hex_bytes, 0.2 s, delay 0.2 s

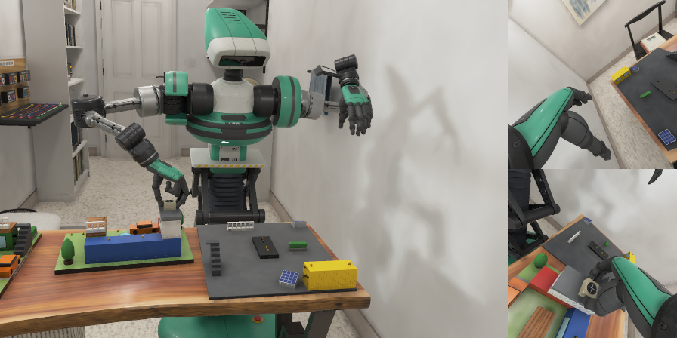R -221 424 1193, 1 100 -2, 96 0 26, 29, tips 14 24 124, 23 68 125, 6 69 126, -10 43 56, -22 42 51. L 308 211 1375, -1 100 0, -18 0 98, 96, tips 15 12 123, 21 -106 124, 4 -106 125, -13 -107 122, -28 -104 102. Base. Camera 1336, 1 25 97, 100 -5 0

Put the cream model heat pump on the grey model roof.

80A7FA7F9800800800A507FF7EC80480282080280180F7FF800800800800800800800800800800800800000800800800800800800800800800800800800800800800800800800
